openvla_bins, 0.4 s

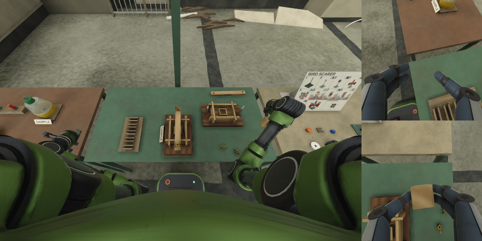R 513 -4 740, 32 49 81, 6 84 -53, 34, tips 0 -25 145, 12 26 146, -12 26 146. L -558 116 654, -51 25 82, 31 -84 45, 50, tips 0 34 145, 12 -33 146, -12 -33 147. Base. Head 0 62. Camera 875, 0 -47 -88

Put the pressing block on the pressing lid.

129 130 127 129 128 128 39 128 128 128 128 128 128 128 128 128 129 129 126 129 128 128 101 128 128 128 128 128 128 128 128 128 137 133 128 128 128
